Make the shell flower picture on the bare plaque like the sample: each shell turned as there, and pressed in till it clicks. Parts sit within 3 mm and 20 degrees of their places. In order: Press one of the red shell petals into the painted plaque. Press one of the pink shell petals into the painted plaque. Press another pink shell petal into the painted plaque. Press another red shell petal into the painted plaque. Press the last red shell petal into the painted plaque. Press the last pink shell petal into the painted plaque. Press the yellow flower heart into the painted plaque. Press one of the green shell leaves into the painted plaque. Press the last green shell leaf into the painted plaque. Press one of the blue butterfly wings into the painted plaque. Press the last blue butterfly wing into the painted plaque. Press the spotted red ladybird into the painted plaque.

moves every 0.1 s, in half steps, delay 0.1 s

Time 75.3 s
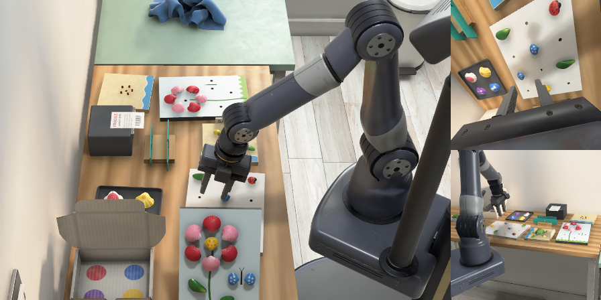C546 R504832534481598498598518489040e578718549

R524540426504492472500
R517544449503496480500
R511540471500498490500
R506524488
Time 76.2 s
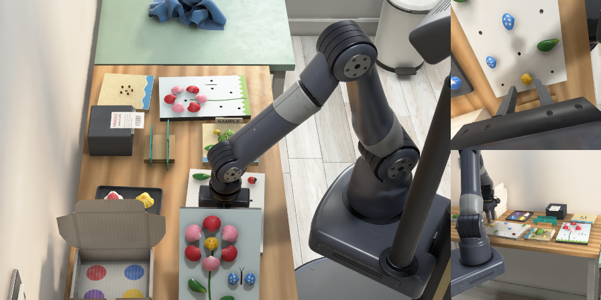C546 R509843520500600500600500494040e564724540

R506528505
R505534504
R501530502
R501520502
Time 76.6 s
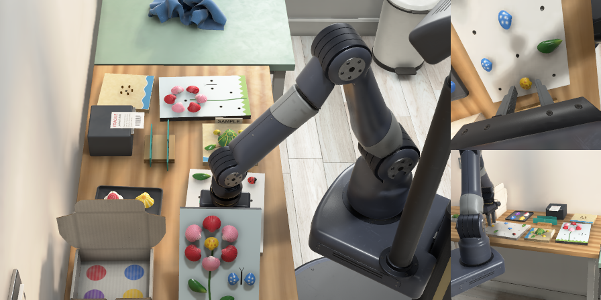C546 R509849520500600500600500494040e561726539

R501510502
hold
hold
R503498500500498500476
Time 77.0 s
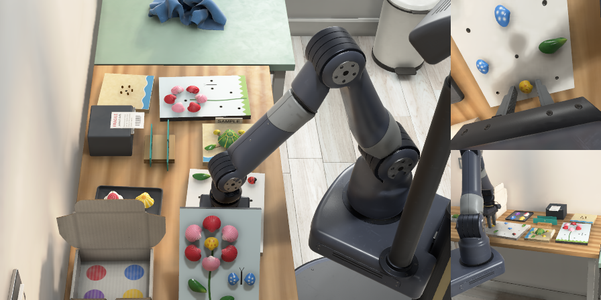C546 R509852520500600500600500494040e559727538

hold
hold
hold
hold
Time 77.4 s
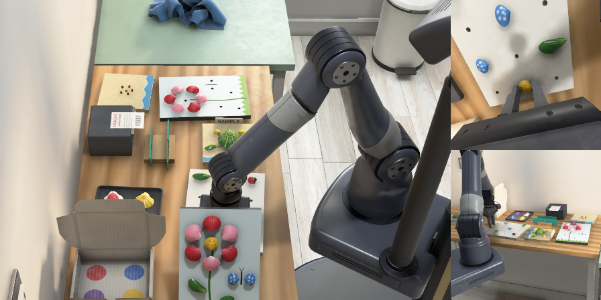C546 R509852520500600500600500495026e559727538

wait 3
R501486502
R500468503
R499446511500502503500
R497430522498502507500
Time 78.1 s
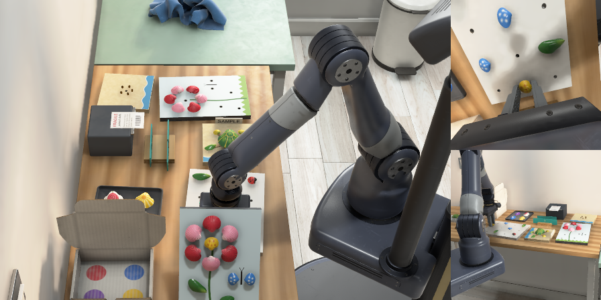C546 R509849520500600500600500495026e561726539

R489432549498498517500
R479444574497498525500
R474456591497498532500
R474468598502498532500
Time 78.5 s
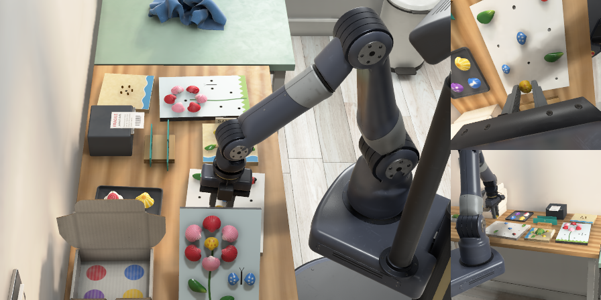C546 R506835530488599497599512495026e574720546

R477478601508498524500
R478486605509496515500
R478492605510496507500
R479496607511498501500
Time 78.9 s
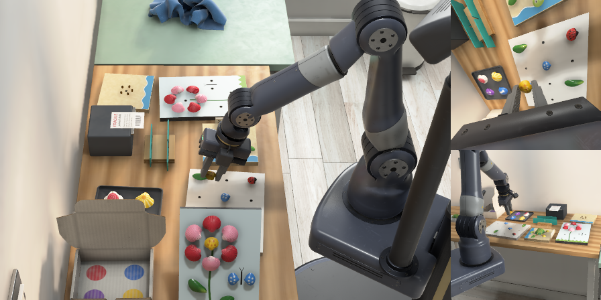C546 R500830551470595499595530498026e581718553

R480498606512498499500
R482498605510498500500
R480500606510498500500
R480500606512498499500
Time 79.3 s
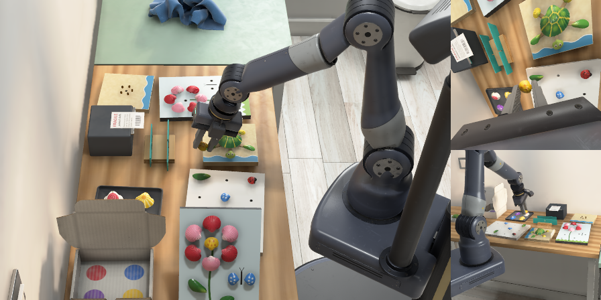C546 R495829574469595505595531502026e576719558

R481502603512498499500
R481502603510498500500
R481504603510498500500
R482506605509498498500
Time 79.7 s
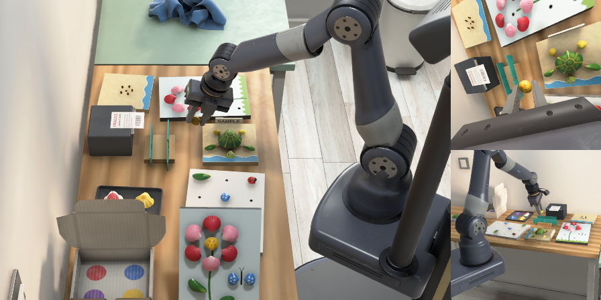C546 R489829597469594512595531506026e570722566

R484510603503498490500
R487514598499498483500
R488522593492498476500
R491528587487500470500
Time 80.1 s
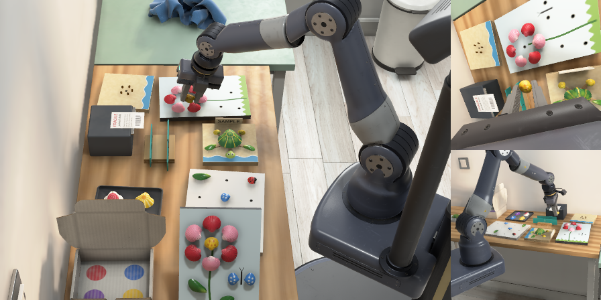C546 R484831619475596513597524509026e561729577

R494536575485500471500
R495542562485500477500
R497542542491500485500
R498538524495500491500
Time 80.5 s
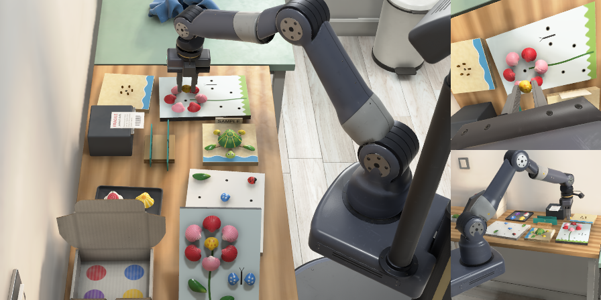C546 R482839636496600502600504509026e548745592

R500520510
hold
hold
hold
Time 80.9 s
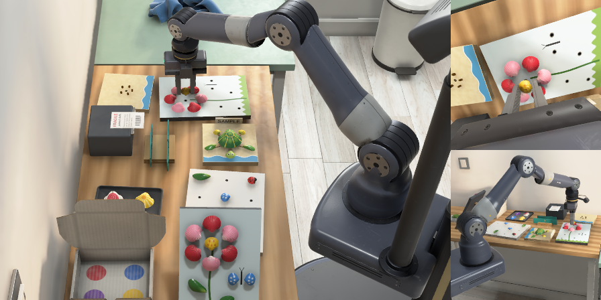C546 R481845639500600500600500509026e544750595

R502500499
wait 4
R502512499
R502524499
R502524499
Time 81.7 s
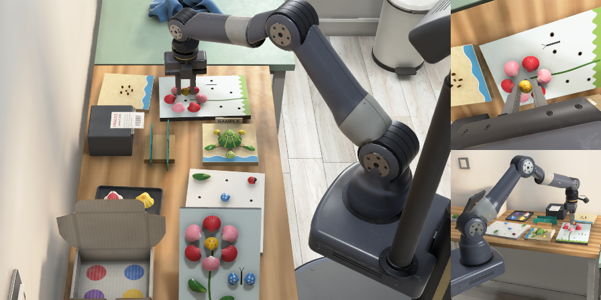C546 R481846639500600500600500509026e544751595

R502516499
R502514499
R502514499
R502510499
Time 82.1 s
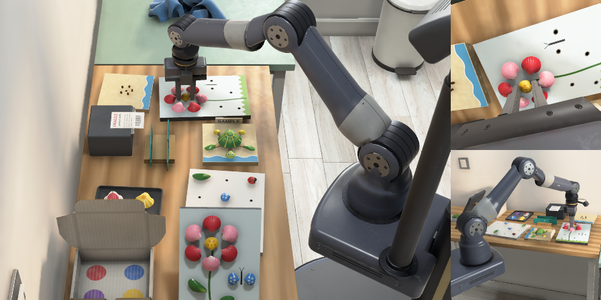C546 R481850639500600500600500509026e543753596

hold
hold
R502510499
R502518499
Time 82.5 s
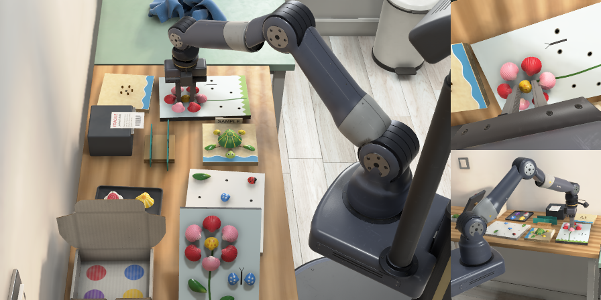C546 R481851639500600501600500509026e543753596

R502528499
R502536499
R503536498
hold
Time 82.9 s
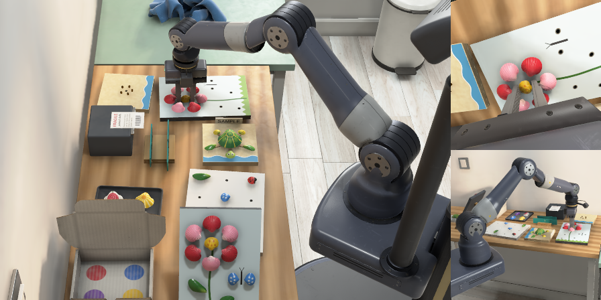C546 R481852639499600501600501509026e542753597

hold
R503514498
R503498498
R503494498
hold
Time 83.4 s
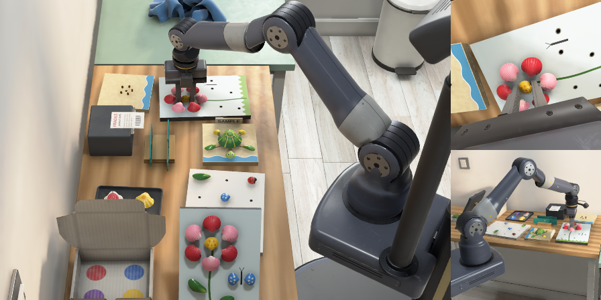C546 R481852639499600501600501509026e543753596

hold
R503494498499500498510
R503494498499500498503
hold
hold
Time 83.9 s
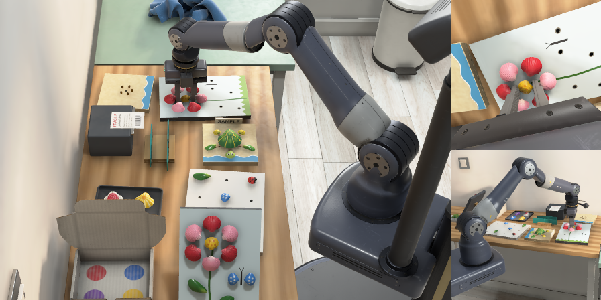C546 R481852639500600500600500509029e543753596

hold
hold
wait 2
R502468499
R502440493502502503506
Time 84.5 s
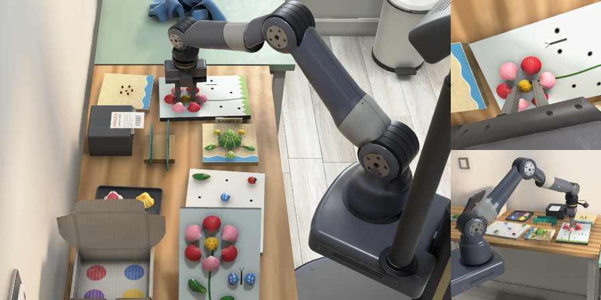C546 R482851639500600500600500509029e543753596

R509426473508506514500
R517434449511512521500
R521446439514518525500
R521462439512522526500
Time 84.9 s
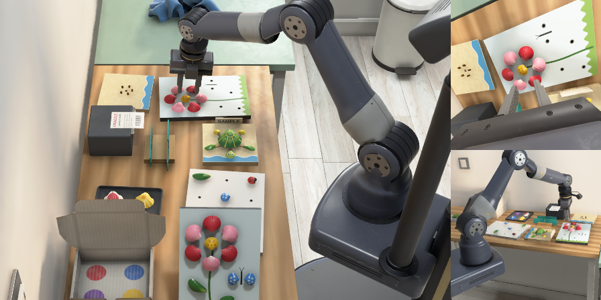C546 R484837632489599507599511502035e551740589

R519474440508526527500
R519482443504528525500
R521486439497530520500
R524488436492532516500
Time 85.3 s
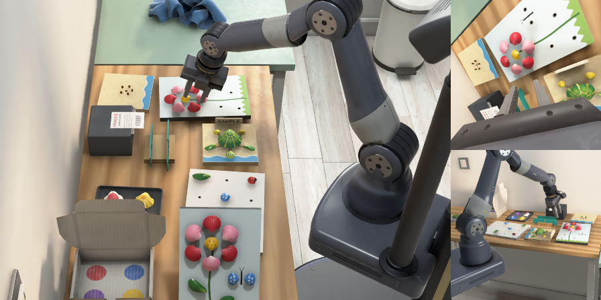C546 R489832619473595516594529483035e563728577

R527490434489532511500
R529492430486534508500
R528494428485534507500
R526496429482534506500
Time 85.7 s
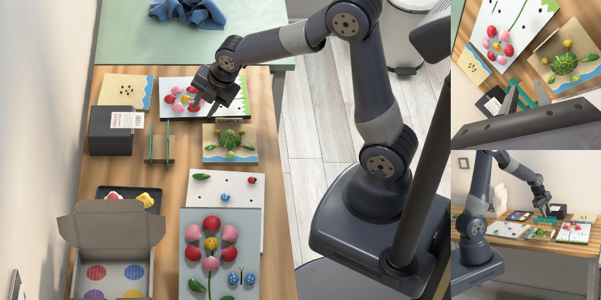C546 R495830604470594515584534457035e571722568

R529498430481534505500
R529498430482534503500
R528496428484534505500
R528498431484534505500
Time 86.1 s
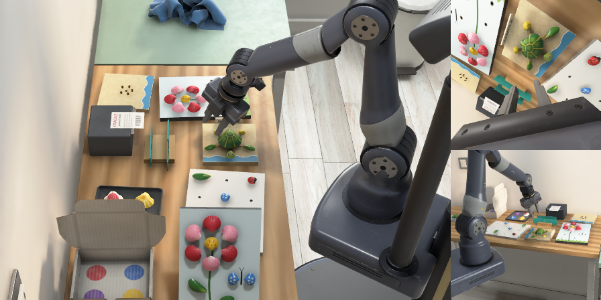C546 R501829588470595511568529433035e578719562

R528498431482532503500
R528498431482532503500
R528500428482534503500
R528500431481534502500
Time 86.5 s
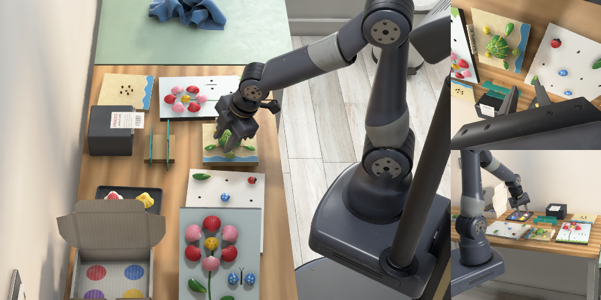C546 R508829573470595507548521415035e586717557

R528502431482534499500
R528504431483534498500
R527508434484532492500
R530510437483532485500
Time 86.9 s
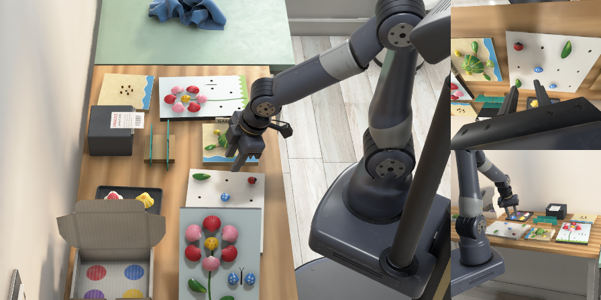C546 R514830558473596503524509403035e591716554

R531514436487530480500
R532520433490528477500
R533532432495524476500
R531542436497520477500
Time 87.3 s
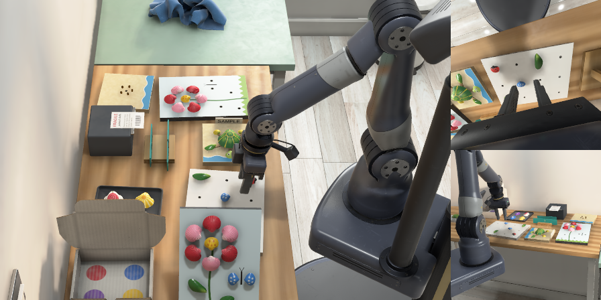C546 R522834543489599500503500400035e589716551

R522546453498512484500
R514542472498506491500
R507526490499502496500
R503508498
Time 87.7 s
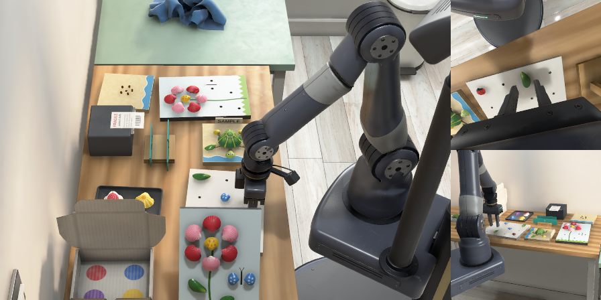C546 R526843534500600500494500400035e578718547

hold
hold
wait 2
R500498503
hold
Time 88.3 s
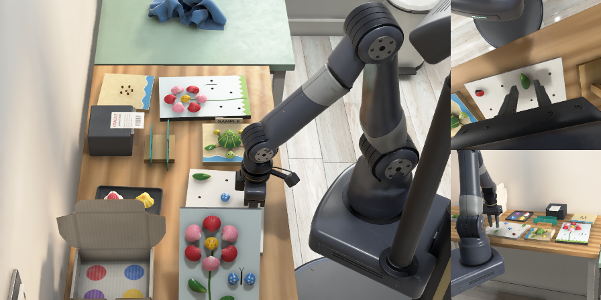C546 R526843534500600500495500400035e577719547

hold
R501500502
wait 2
R501514502
R501530502
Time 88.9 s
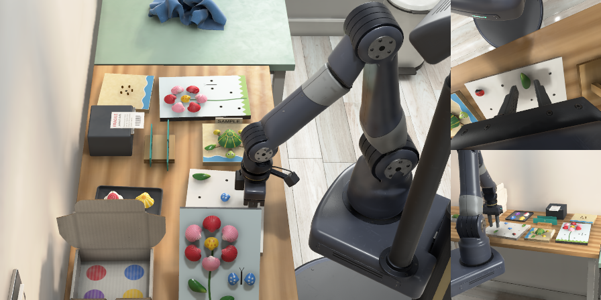C546 R526844535500600500495500400035e577719547

R503536500
R503532500
R501520502
R501510502
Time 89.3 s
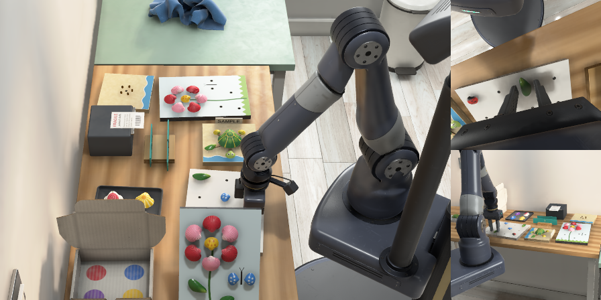C546 R526851535500600500494500400035e571721546

hold
hold
R500498500500500500476
hold
